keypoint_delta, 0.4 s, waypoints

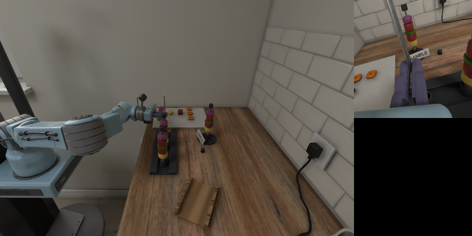R -55 381 683, 99 0 -14, -14 0 -99, 5. Camera 503, 0 50 87, 100 -1 0

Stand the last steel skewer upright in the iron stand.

R500513489499501496501501505
